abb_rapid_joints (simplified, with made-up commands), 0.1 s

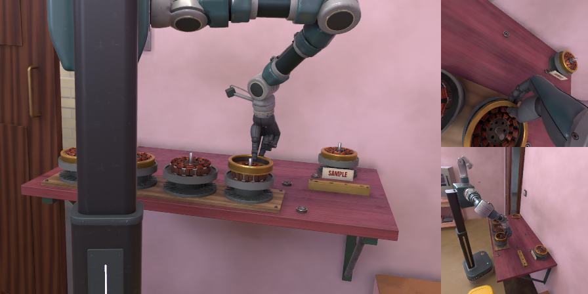R joints 58 98 -103 122 45 -43 76, 287 -400 110, -29 18 -94, 82 -46 -34, 6, tips 15 35 125, 24 54 126, 7 56 125, -10 43 55, -22 42 51. Torso joints 847. Base. Camera -1071 -97 478, 96 -14 -24, -13 -99 4
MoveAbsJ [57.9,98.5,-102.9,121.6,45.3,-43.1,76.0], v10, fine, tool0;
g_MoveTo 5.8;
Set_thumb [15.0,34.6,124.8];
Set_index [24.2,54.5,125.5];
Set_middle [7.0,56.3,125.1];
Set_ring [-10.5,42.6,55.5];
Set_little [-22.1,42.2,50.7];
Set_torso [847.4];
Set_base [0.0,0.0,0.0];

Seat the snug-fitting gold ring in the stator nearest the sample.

MoveAbsJ [57.7,98.3,-103.2,121.6,44.2,-42.7,76.9], v30, fine, tool0;
g_MoveTo 0.0;
Set_thumb [15.5,37.0,123.8];
Set_index [23.6,54.0,125.1];
Set_middle [7.0,55.8,124.7];
Set_ring [-10.6,42.6,55.6];
Set_little [-21.7,42.1,50.7];
